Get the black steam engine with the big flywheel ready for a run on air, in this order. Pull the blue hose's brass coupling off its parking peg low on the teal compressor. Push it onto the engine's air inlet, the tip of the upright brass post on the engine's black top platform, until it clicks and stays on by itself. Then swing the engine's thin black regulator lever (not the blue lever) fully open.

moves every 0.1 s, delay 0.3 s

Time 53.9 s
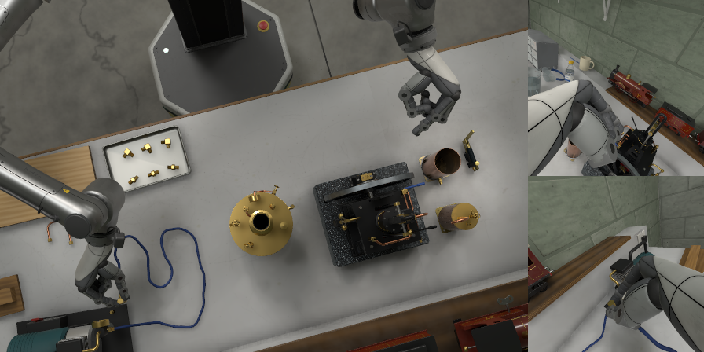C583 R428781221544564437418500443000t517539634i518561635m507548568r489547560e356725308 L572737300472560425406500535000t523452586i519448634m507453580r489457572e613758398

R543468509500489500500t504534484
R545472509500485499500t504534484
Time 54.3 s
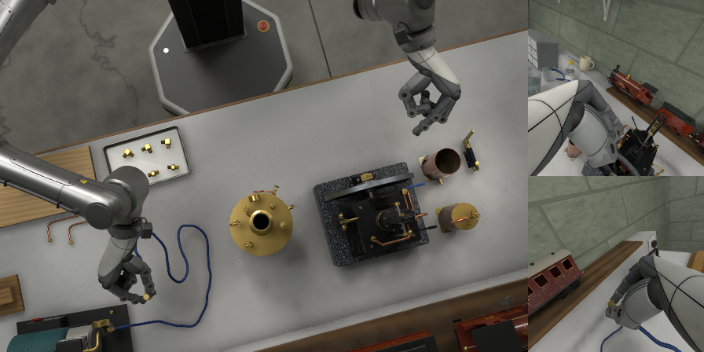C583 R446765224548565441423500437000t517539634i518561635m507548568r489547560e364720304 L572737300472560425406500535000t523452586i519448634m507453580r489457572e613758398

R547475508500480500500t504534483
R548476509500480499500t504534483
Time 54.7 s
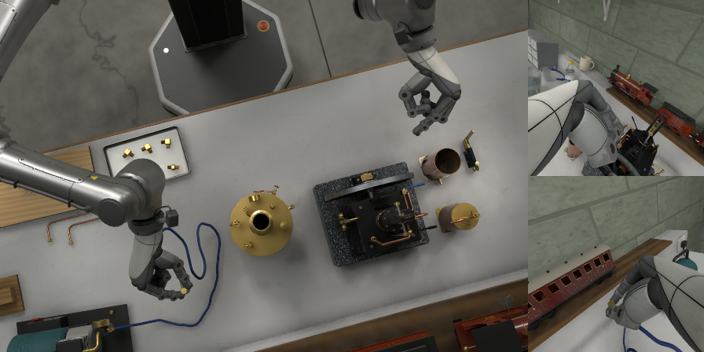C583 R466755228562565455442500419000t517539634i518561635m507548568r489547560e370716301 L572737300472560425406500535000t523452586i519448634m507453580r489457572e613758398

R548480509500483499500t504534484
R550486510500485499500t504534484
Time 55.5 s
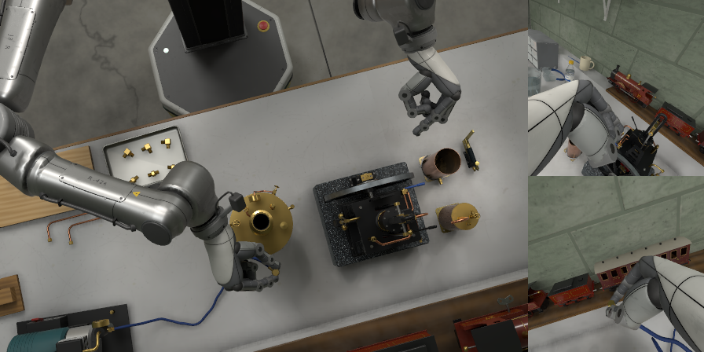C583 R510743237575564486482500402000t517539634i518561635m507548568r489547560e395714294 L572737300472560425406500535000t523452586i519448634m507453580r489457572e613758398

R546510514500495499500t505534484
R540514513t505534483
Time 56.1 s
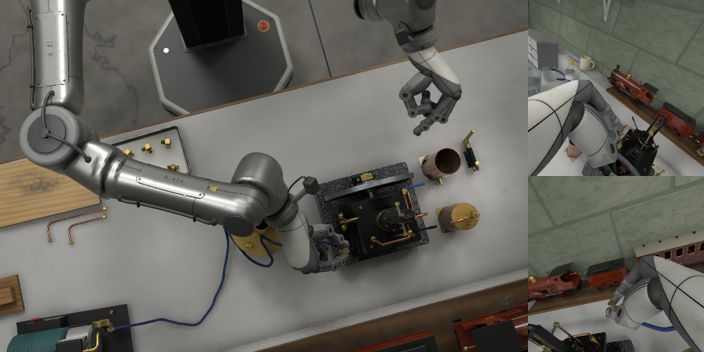C583 R541749245576565495493500400000t517539634i518561635m507548568r489547560e421718293 L572737300472560425406500535000t523452586i519448634m507453580r489457572e613758398

R507508504t505534484
R501503502500500500500t505534484
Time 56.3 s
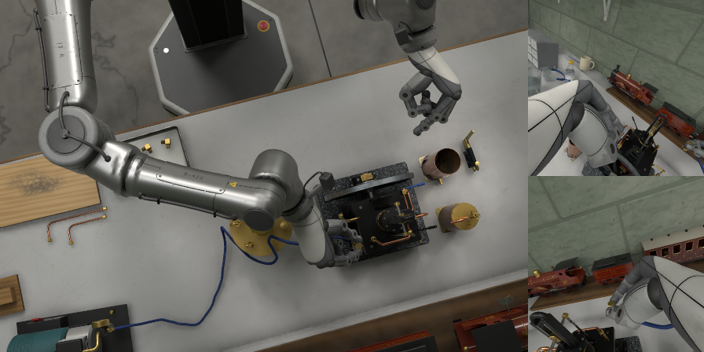C583 R547754247576565495493500400000t517539634i518561635m507548568r489547560e425720293 L572737300472560425406500535000t523452586i519448634m507453580r489457572e613758398

R499500502t505534483
Rt505534483
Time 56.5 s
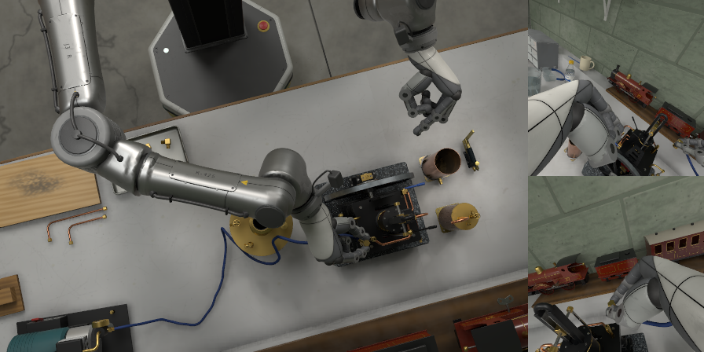C583 R550756248577564495493500400000t517539634i518561635m507548568r489547560e427722294 L572737300472560425406500535000t523452586i519448634m507453580r489457572e613758398

Rt505534483
Rt505534484
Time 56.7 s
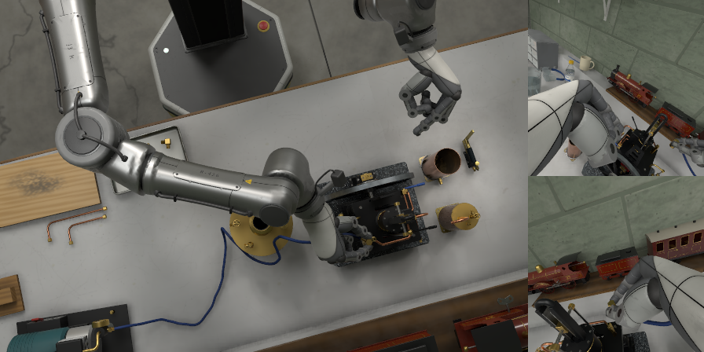C583 R550757248576564495493500400000t517539634i518561635m507548568r489547560e427722294 L572737300472560425406500535000t523452586i519448634m507453580r489457572e613758398

Rt505534484
R497499501t505534484
Rt505534484
R497499501t505534483
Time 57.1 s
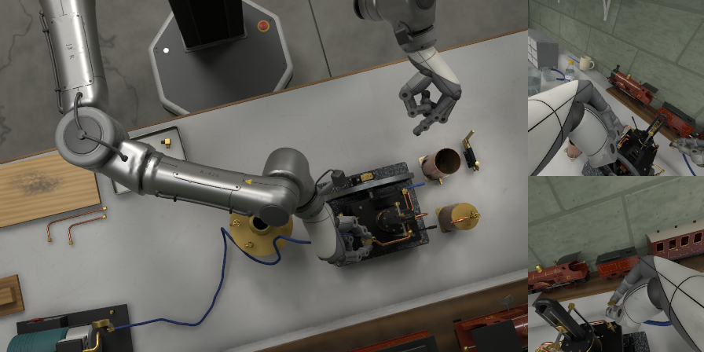C583 R550757248576564495493500400000t517539634i518561635m507548568r489547560e427722294 L572737300472560425406500535000t523452586i519448634m507453580r489457572e613758398

Rt505534483
Rt505534483
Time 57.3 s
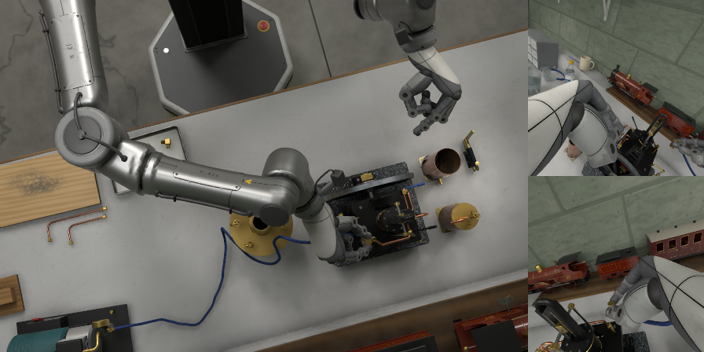C583 R550757248576564495493500400000t517539634i518561635m507548568r489547560e427722294 L572737300472560425406500535000t523452586i519448634m507453580r489457572e613758398

Rt505534484
Rt505534484
Rt505534484
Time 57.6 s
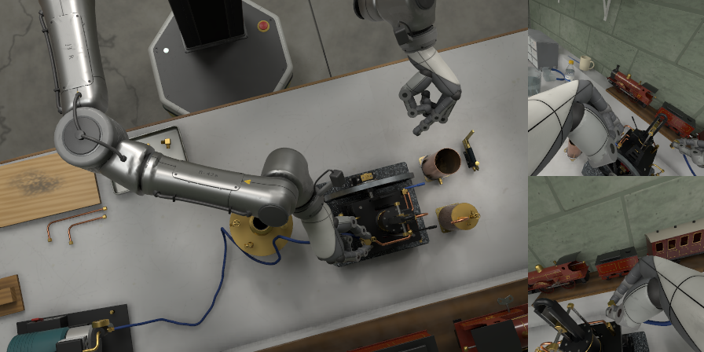C583 R550757248576564495493500400000t517539634i518561635m507548568r489547560e427722294 L572737300472560425406500535000t523452586i519448634m507453580r489457572e613758398

Rt505534484
Rt505534484
Rt505534483
Rt505534483
Rt505534483
Rt505534484
Rt505534484
Rt505534484
Rt505534484
Rt505534484
Rt505534483
Rt505534483
Rt505534483
Rt505534484
Rt505534484
Rt505534484
Rt505534484
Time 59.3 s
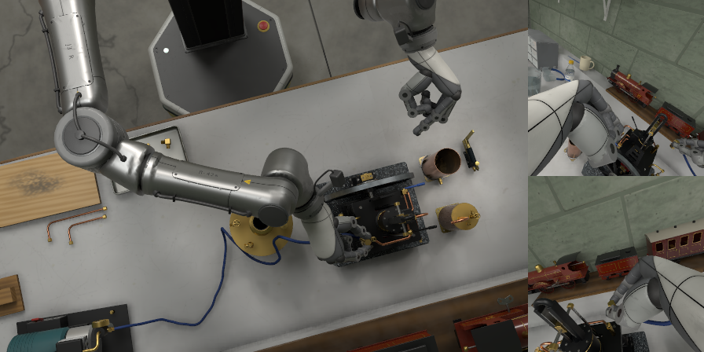C583 R550757248576564495493500400000t517539634i518561635m507548568r489547560e427722294 L572737300472560425406500535000t523452586i519448634m507453580r489457572e613758398

Rt505534483
Rt505534483
Rt505534483
Rt505534484
Rt505534484
Rt505534484
Rt505534484
Rt505534483
Rt505534483
Rt505534483
Rt505534484
Rt505534484
Rt505534484
Rt505534484
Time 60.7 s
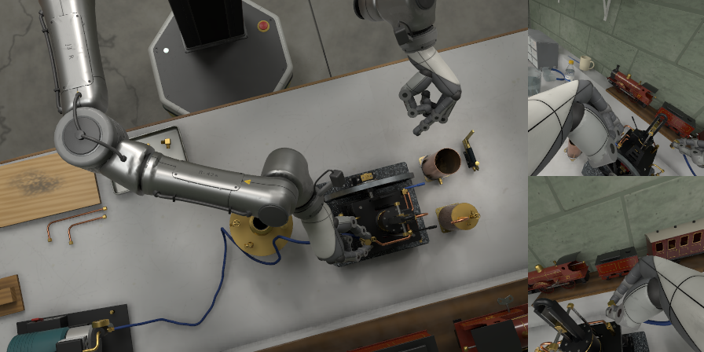C583 R550757248576564495493500400000t517539634i518561635m507548568r489547560e427722294 L572737300472560425406500535000t523452586i519448634m507453580r489457572e613758398

R499499501t505534483
R503502502t505534483
R507505503t505534483
R511508504t505534484
R512509505t505534484
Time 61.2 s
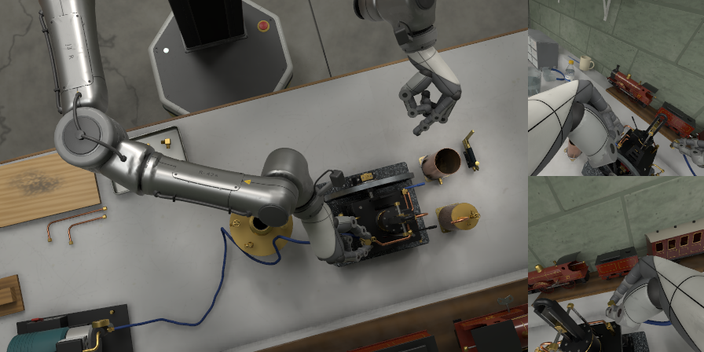C583 R550757248576564495493500400000t517539634i518561635m507548568r489547560e428722294 L572737300472560425406500535000t523452586i519448634m507453580r489457572e613758398

R509509504t505534484
R506508504t505534484
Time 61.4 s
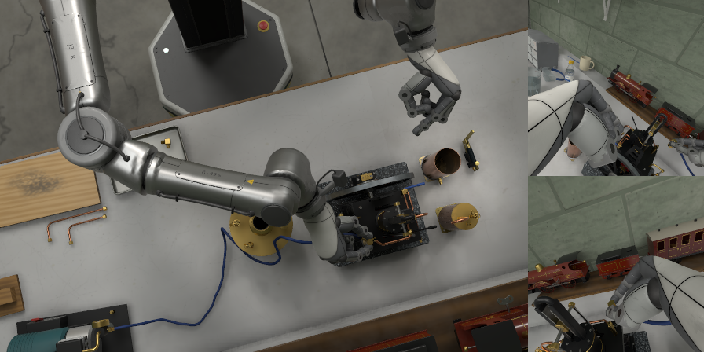C583 R552759248576564495494500400000t517539634i518561635m507548568r489547560e430723294 L572737300472560425406500535000t523452586i519448634m507453580r489457572e613758398

R502507502t505534483
R499507501t505534483
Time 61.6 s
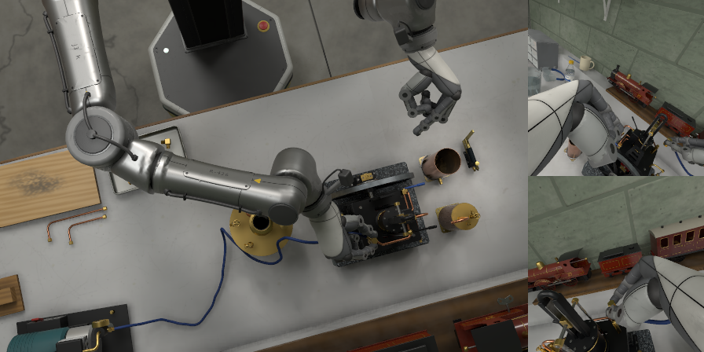C583 R555761249576564495494500400000t517539634i518561635m507548568r489547560e433724295 L572737300472560425406500535000t523452586i519448634m507453580r489457572e613758398

R498507501t505534483
R499508501t505534484
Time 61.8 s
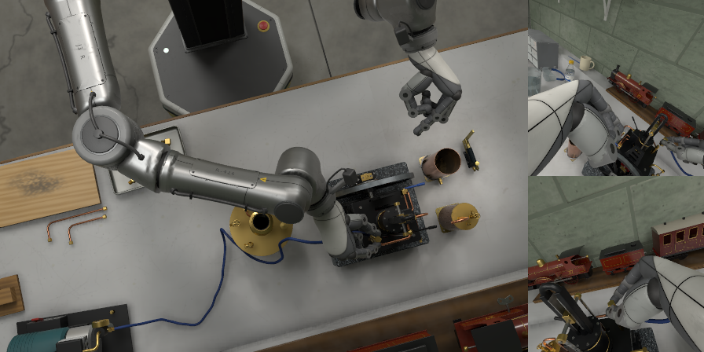C583 R556763250576564495494500400000t517539634i518561635m507548568r489547560e434725295 L572737300472560425406500535000t523452586i519448634m507453580r489457572e613758398

R499509501t505534484
R499511500t505534484
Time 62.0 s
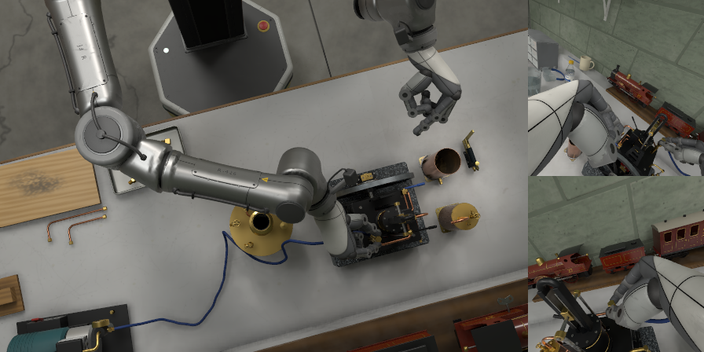C583 R556765249576564495493500400000t517539634i518561635m507548568r489547560e434726295 L572737300472560425406500535000t523452586i519448634m507453580r489457572e613758398

R499515499t506534484
R499518499t505534484
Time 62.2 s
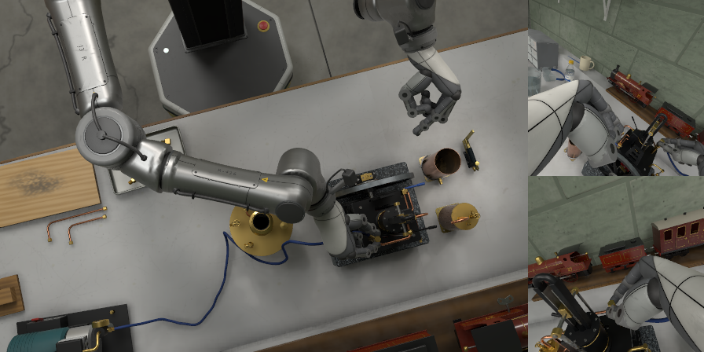C583 R556766250577564495494500400000t517540634i518561635m507548568r489547560e434727295 L572737300472560425406500535000t523452586i519448634m507453580r489457572e613758398

R500520499t504534483
R500520499t504534483
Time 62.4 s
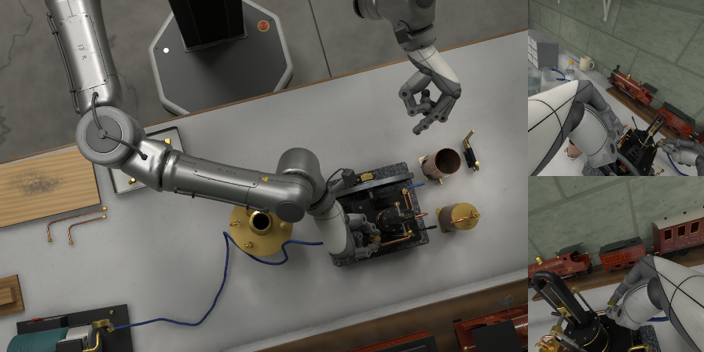C583 R556766250577564495494500400000t517540634i518561635m507548568r489547560e434728295 L572736301472560425406500535000t523452586i519448634m507453580r489457572e613758398

R500517499t504534483i506465481
R500516499t504534484
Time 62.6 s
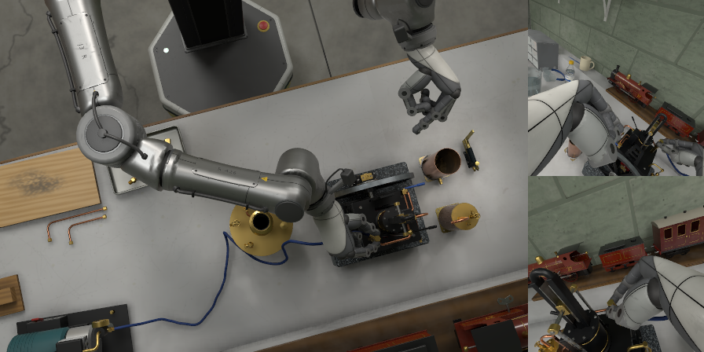C583 R556768250577563495494499400000t517540634i518561635m507548568r489547560e434729295 L571736301472560425406500535000t523452586i519448634m507453580r489457572e612758398

R500511499t504534484
R499505499t504534484
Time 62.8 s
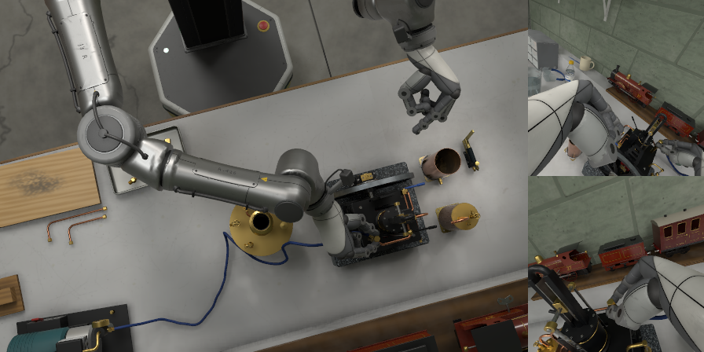C583 R556768250578563495494499400000t517540633i518561635m507548568r489547560e434729295 L571736301472560425406500535000t523452586i519448634m507453580r489457572e612758398

R499499500t504534484
R499495501t504534484
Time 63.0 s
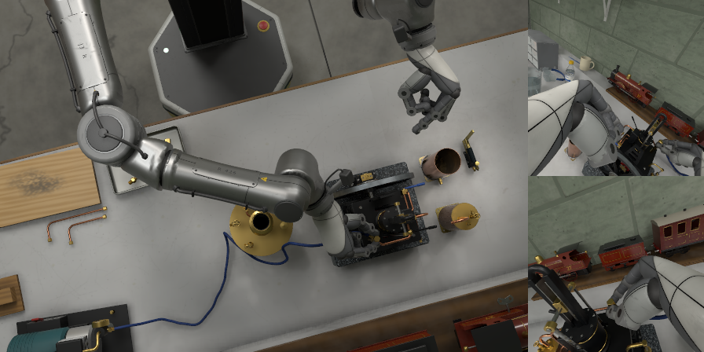C583 R556768250578563495494500400000t517540633i519561635m507548568r489547560e434729295 L571737301472560425406500535000t523452586i519448634m507453580r489457572e612758398

R498494501t504535483i506466481
Rt504535483
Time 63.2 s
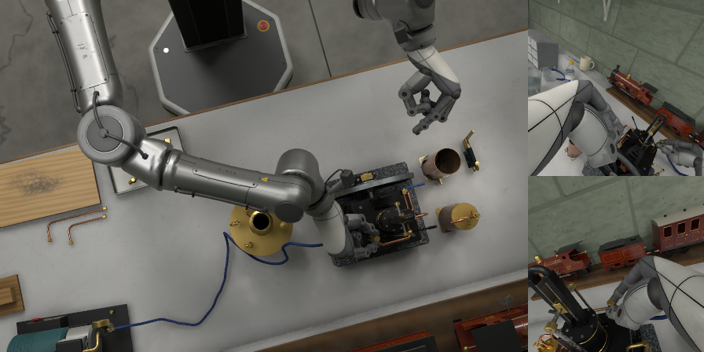C583 R556768250577564495494500400000t517539634i518560635m507548568r489547560e434728295 L572737300472560425406500535000t523452586i519448634m507453580r489457572e612758398

Rt504535483
Rt504535483
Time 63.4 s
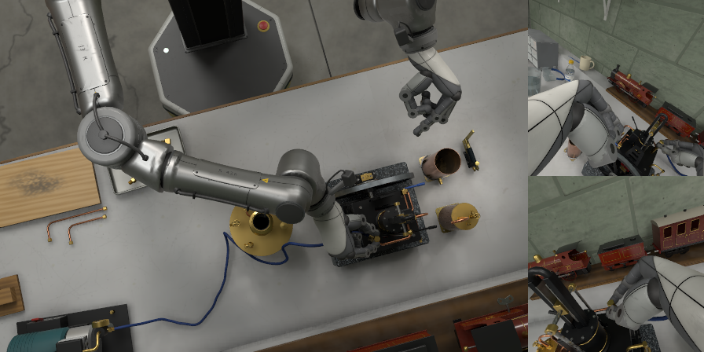C583 R556768249576564495493500400000t517539634i518560635m507548568r489547560e434728295 L572737300472560425406500535000t523452586i519448634m507453580r489457572e613758398

R498496502t503527489i505473487
R498497502t501510497i501491497
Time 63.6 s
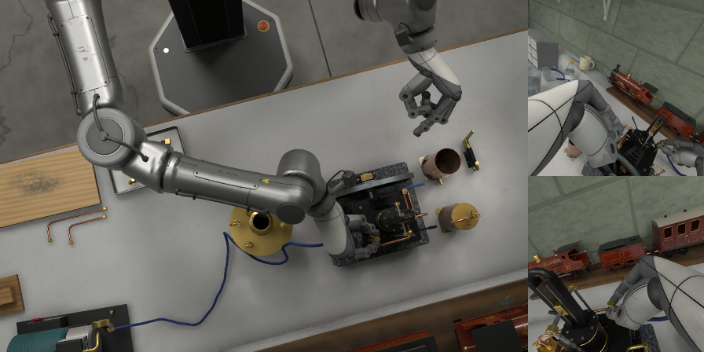C583 R556767249576564495493500400000t517539634i518560635m507548568r489547560e434727295 L572737300472560425406500535000t523452586i519448634m507453580r489457572e613758398

R498499501t500499500i501500500
Ri501500500
Ri500501500
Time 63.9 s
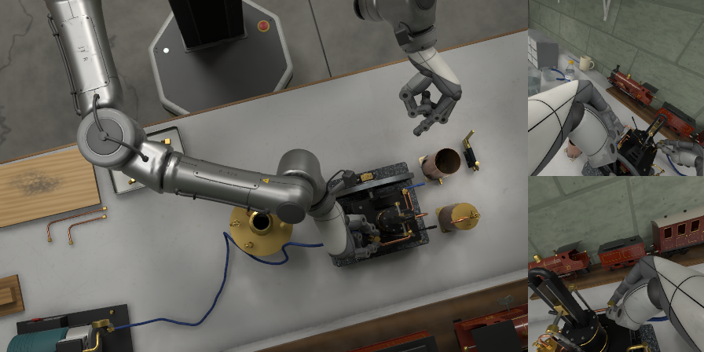C583 R556767249576564495493500400000t517538634i517561635m507548568r489547560e434727295 L572737300472560425406500535000t523452586i519448634m507453580r489457572e613758398

Rt500500499
Rt500498499i500502499
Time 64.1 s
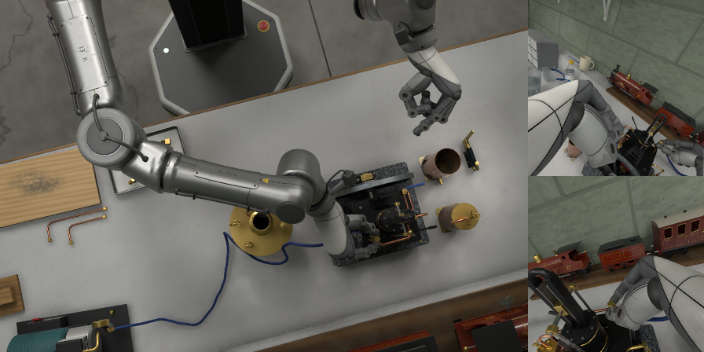C583 R556767249576564495493500400003t516536634i518562636m507548568r489547560e434727295 L572737300472560425406500535000t523452586i519448634m507453580r489457572e613758398

Rt499494500i499507499m500499503r500499503
Rt499491500i499511499m500500505r500497507
R497497502i499509500m500497506r500497507 L500501498
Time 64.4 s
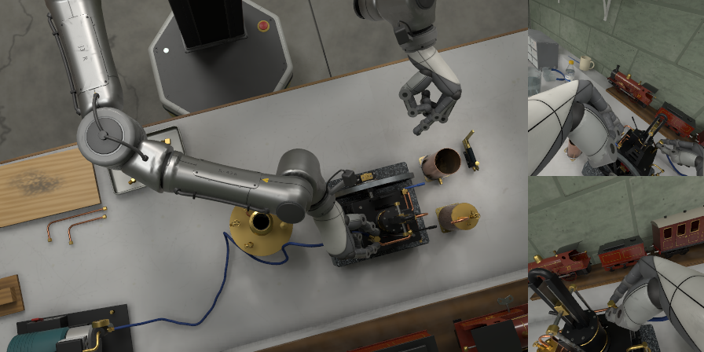C583 R556767249576564495493500400003t516536634i518563636m507548568r489547560e434727295 L572737300472560425406500535000t523452586i519448634m507453580r489457572e613758398

R496494502t499496500m500499507r500498507 L503504495
R494489501m500501505 L508509489
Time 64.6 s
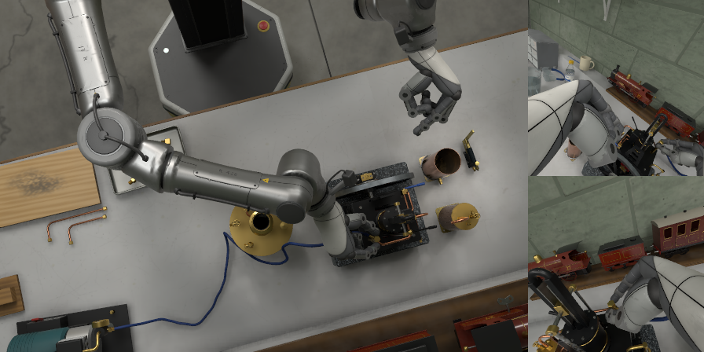C583 R556767249576564495493500400008t516533634i517567635m507548569r489546562e434727295 L572737300472560425406500535000t523452586i519448634m507453580r489457572e613758398

R492483501m500501504r500500503 L513514483
R490473502 L517519476
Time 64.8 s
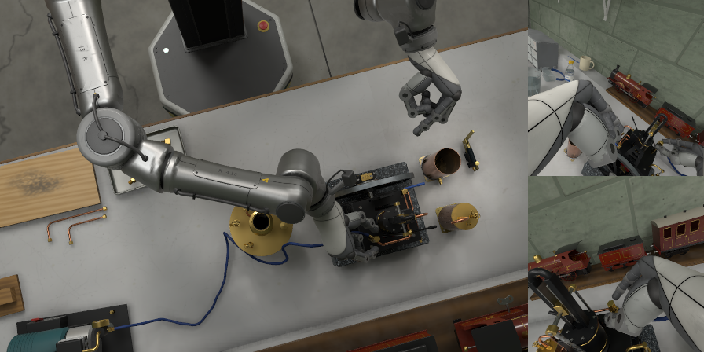C583 R556767250576564495493500400016t515528634i517573635m507546574r489544567e433727295 L572737299472560425406500535000t523452586i519448634m507453580r489457572e612758398

R488463503m499500502r500500501 L521524470
R485457503m499500502 L525527466e494513497
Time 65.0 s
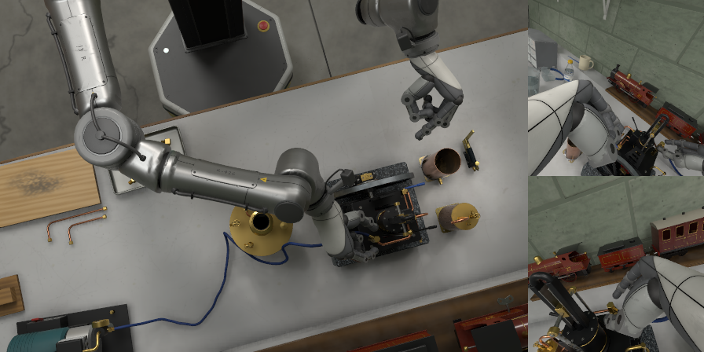C583 R555764249576564495493500400017t515527634i517574635m507547577r489543570e432725295 L575740296472560425406500535000t523452586i519448634m507453580r489457572e612760398

R482454503 L526529464
R476457505i499500500m500500501 L524529465
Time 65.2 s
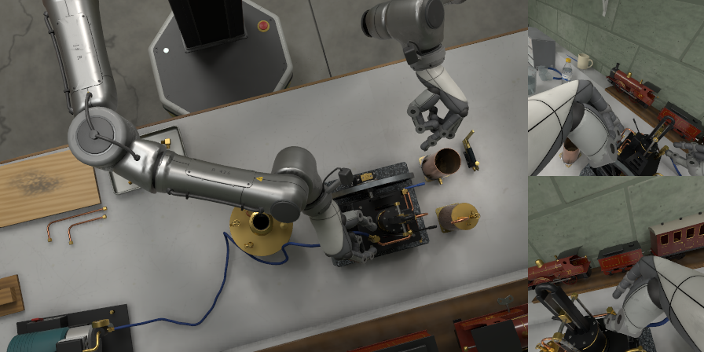C583 R553758250576564495493500400017t515527634i517574635m507547578r489544571e429721294 L579744291472561426406500535000t523452586i519448634m507453580r489457572e610764398

R470460507 L520528465
R462467510 L513526467
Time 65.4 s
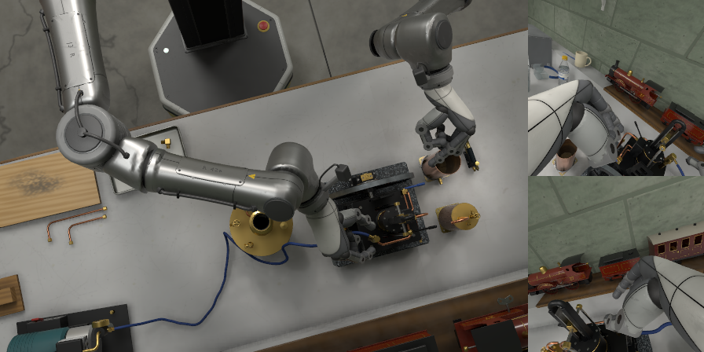C583 R550749250576564495493500400017t515527634i517574635m506547580r489544571e426716294 L585751283472561426406499535000t523452586i519448634m507453580r489457572e609766397

R457472511 L506525470e488512481
R459479511 L498522475e487511481
